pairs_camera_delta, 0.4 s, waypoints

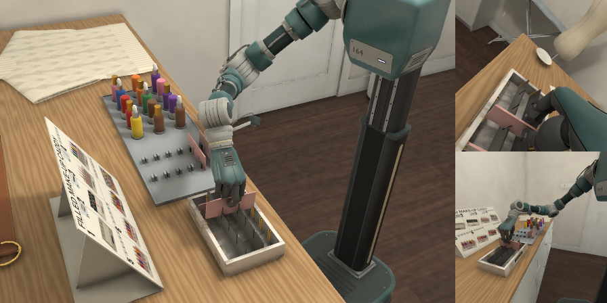R 10 121 1204, -7 83 55, 38 53 -75, 0, tips 15 39 124, 24 53 126, 6 53 125, -10 42 56, -22 42 51. Base. Camera 913, 2 -80 -60

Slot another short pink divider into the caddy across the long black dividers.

position x=+0 y=+2 z=+2 rotation rx=+0.0 ry=-3.5 rz=-2.5 thumb thumb_x=+1 thumb_y=+7 thumb_z=-2 index index_x=-1 index_y=-4 index_z=-1 middle middle_x=+0 middle_y=-4 middle_z=-2 ring ring_x=+0 ring_y=-1 ring_z=+1 little little_x=+0 little_y=+0 little_z=+0 | base forward=+0 left=+0 turn_left=+0.0
